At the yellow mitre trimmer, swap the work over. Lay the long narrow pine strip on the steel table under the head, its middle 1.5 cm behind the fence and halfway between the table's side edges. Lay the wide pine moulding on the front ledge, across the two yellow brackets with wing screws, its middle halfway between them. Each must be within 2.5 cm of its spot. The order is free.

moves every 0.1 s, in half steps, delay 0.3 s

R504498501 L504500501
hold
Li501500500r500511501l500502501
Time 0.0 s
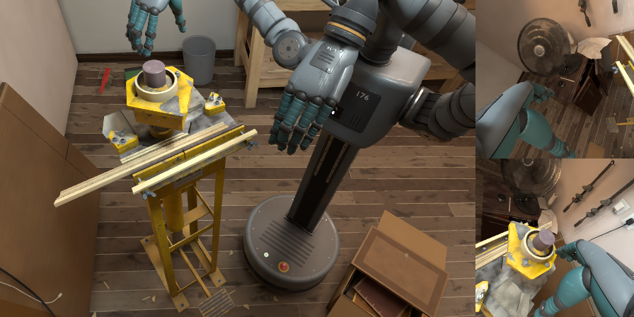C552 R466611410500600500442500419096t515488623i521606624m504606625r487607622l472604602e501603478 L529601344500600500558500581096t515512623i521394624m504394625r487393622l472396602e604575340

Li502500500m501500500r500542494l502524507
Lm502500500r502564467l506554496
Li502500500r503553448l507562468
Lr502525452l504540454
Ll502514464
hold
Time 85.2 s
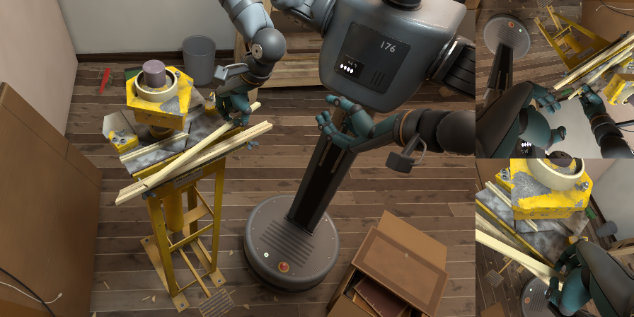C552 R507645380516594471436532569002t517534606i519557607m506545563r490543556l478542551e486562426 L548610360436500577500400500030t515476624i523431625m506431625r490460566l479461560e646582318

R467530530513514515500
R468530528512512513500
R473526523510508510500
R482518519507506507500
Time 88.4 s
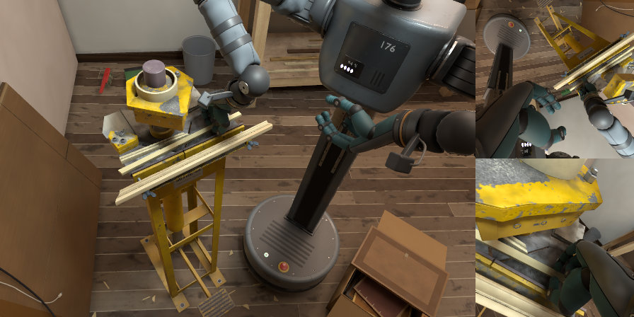C552 R494661390496599486443510581002t517534606i519557607m506545563r490543556l478542551e485568416 L548610359436500577500400500030t515476624i523431625m506431625r490460566l479461560e646582318

hold
R500502502500500498500e493512505
Re493512507
hold
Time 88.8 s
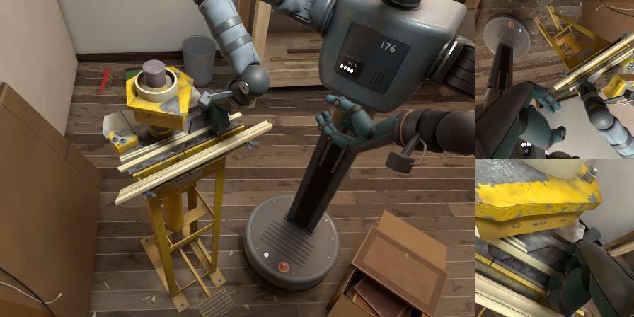C552 R495661390496599486443510581002t518534606i519557607m506545563r490543556l478542551e485568416 L548610360436500577500400500030t515476624i523431625m506431625r490460566l479461560e646582318

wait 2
R502500502t501505498i501494497
Rt500499500i500499500
Ri500501500
Rt500498500i500501500
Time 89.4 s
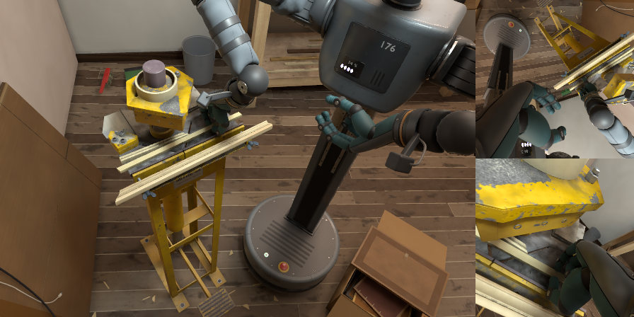C552 R494661390497599486443510581002t518534606i519557607m506545563r490543556l478542551e484569417 L548610360436500577500400500030t515476624i523431625m506431625r490460566l479461560e646582318

Rt500498500i500502499
Rt500497500i500502499
Rt500493502i499506499m500499504r500498503l500499503
Rt500493502i499507500m500500506r500497504
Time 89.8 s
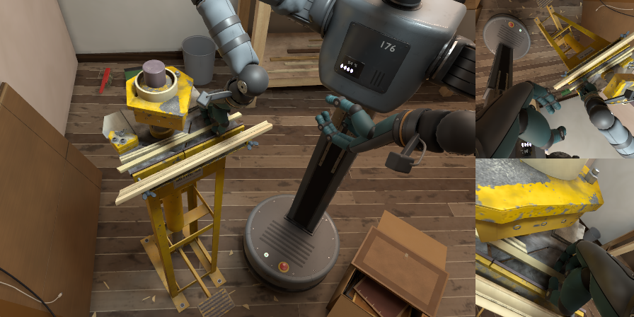C552 R494661390497599486443510581004t518533606i518559608m506545563r490543556l478542551e484569417 L548610360436500577500400500030t515476624i523431625m506431625r490460566l479461560e646582318

Rt499493502i499505501m500500506r500498506l501498506
R502502500t500494502i500501501m500500506l500499504
R502502502502500500500t499494502m500501504r500500503l500500502
Rm500501505r500500502l500500502
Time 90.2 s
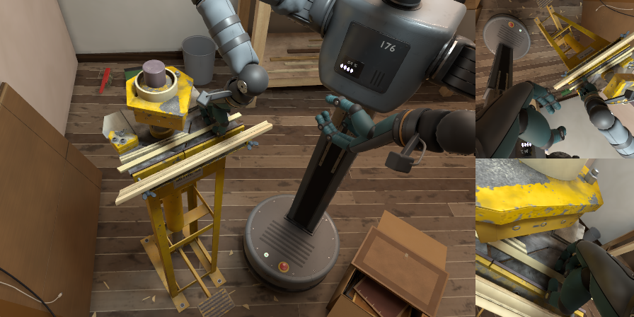C552 R494661390497599485443510581010t518529605i518565607m506544567r490540559l478541553e484569418 L548610360436500577500400500030t515476624i523431625m506431625r490460566l479461560e646582318

R499502504m500500505r500500502
R499502506m499500505r500500502
R500496508m499501506r500500502l501500502
R500484508r500500502
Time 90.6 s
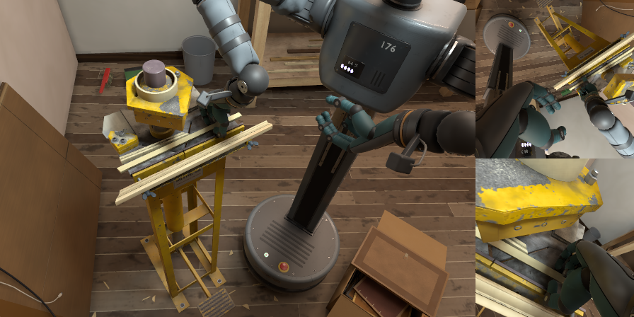C552 R494660390497599486443510581012t517527605i518565608m507543571r490540563l478540557e484569417 L548610359436500577500400500030t515476624i523431625m506431625r490460566l479461560e646582318

R504468511
R507448516t501503500m500502503
R513436519t501505500m500500499
R515430526t501505499
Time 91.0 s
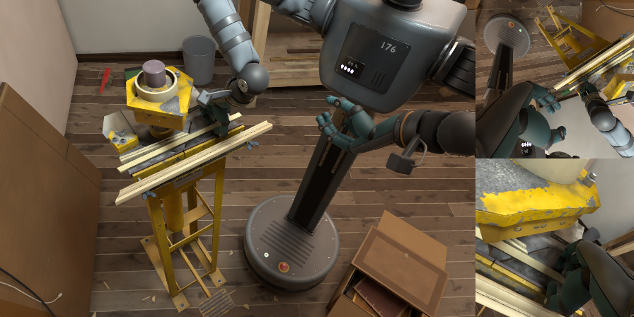C552 R494658390497599486443510582016t517524607i518565608m506543576r490540566l479539559e484567419 L548610359436500577500400500030t515476624i523431625m506431625r490460566l479461560e646582318

R514430529t500503499m500500498
R510438531m500500498e509486557
R509450528e505496548
R506466522
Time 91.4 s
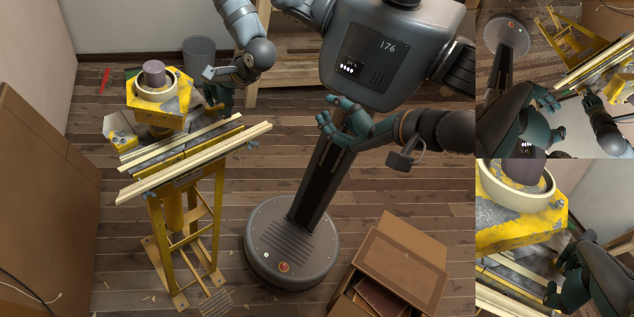C552 R497644395497599486443510581012t518528607i518565608m506544576r490540566l479540559e487560431 L548610360437500577500400500030t515476624i523431625m506431625r490460566l479461560e646582318

R503480513
hold
R502498502
hold
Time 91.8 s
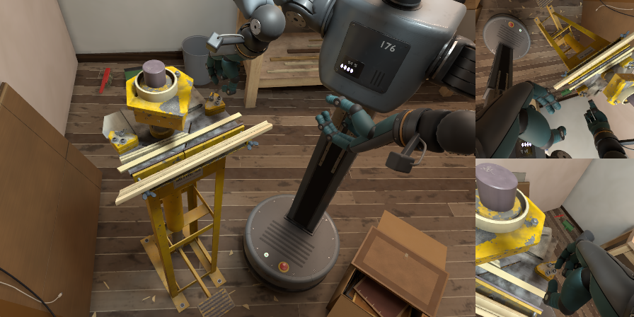C552 R498634400497599486443510581011t517529606i518565608m506544575r490540566l479540559e488559439 L548610360436500577500400500030t515476624i523431625m506431625r490460566l479461560e646582318

hold
hold
hold
hold
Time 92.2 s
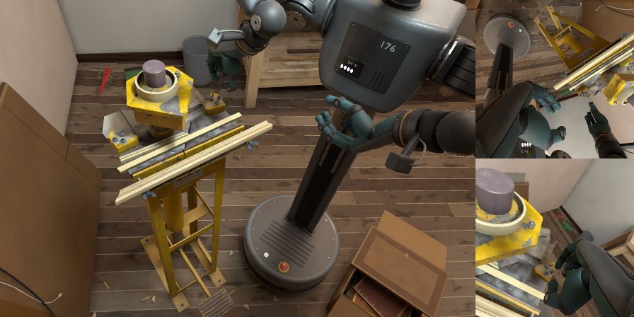C552 R498633400497599486443509582011t517529606i518565608m506544575r490540566l479540559e488559440 L548610359436500577500400500030t515476624i523431625m506431625r490460566l479461560e646582317

hold
hold
hold
hold
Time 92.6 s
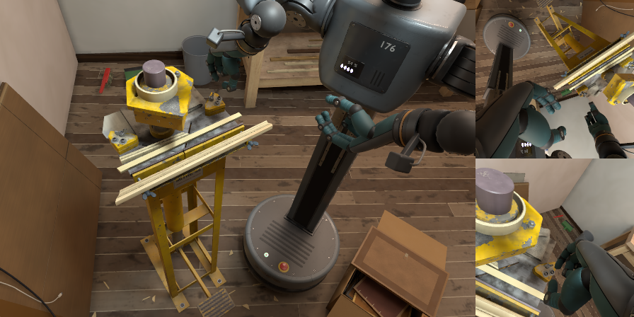C552 R498634400497599486443509582011t517529606i518565608m506544575r490540566l479540559e488559439 L548610360436500577500400500030t515476624i523431625m506431625r490460566l479461560e646582318

hold
hold
hold
hold
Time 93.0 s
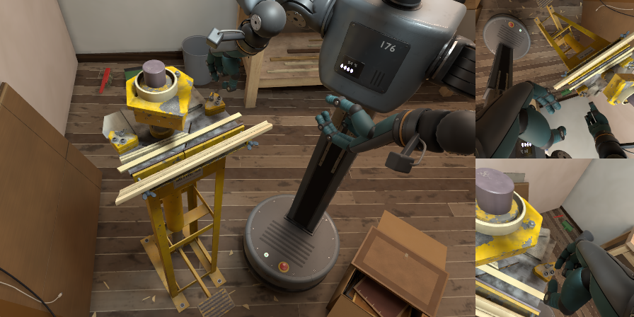C552 R498634400497599486443509582011t517529606i518565608m506544575r490540566l479540559e488559439 L548610360436500577500400500030t515476624i523431625m506431625r490460566l479461560e646582318

done
